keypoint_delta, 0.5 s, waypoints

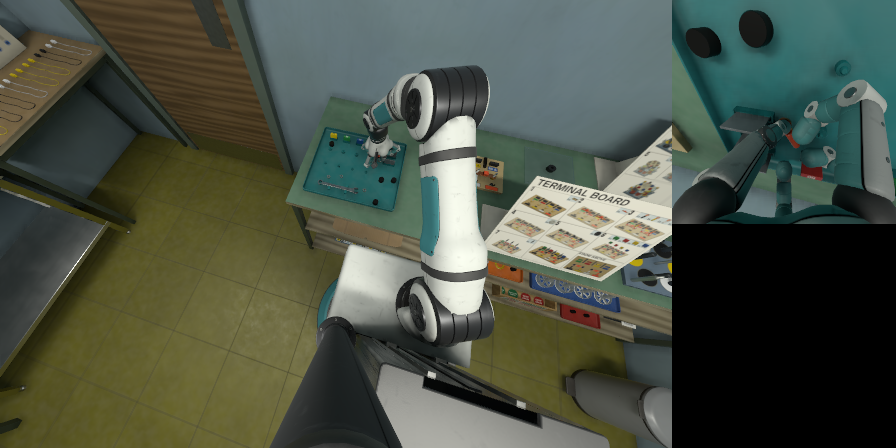R 190 798 610, 23 97 10, -40 0 92, 20, tips 0 0 146, 25 -8 108, 16 22 108, -16 22 108, -26 -8 108. Base. Camera 818, 0 93 36, 100 0 0

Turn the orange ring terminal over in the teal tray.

R481505475538486511501503493t500495503i500500500m500500500r500500500l500500500 B500500500
